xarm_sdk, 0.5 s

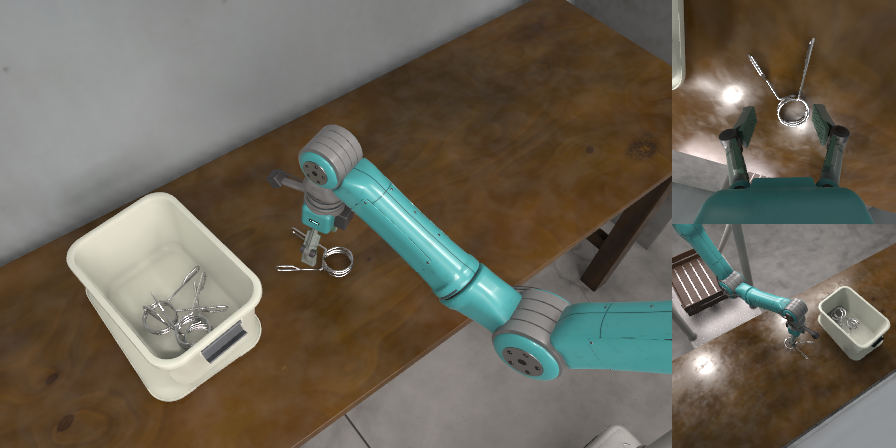R 933 221 76, 8 5 -100, 46 -89 -1, 72. Camera 431 550 961, 47 -34 -81, -59 -81 0
arm.set_servo_cartesian([933.2, 221.3, 75.6, -179.2, -5.3, 27.1])
arm.set_gripper_position(634)

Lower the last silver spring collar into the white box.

arm.set_servo_cartesian([914.5, 194.6, 45.0, -180.4, -2.6, 29.7])
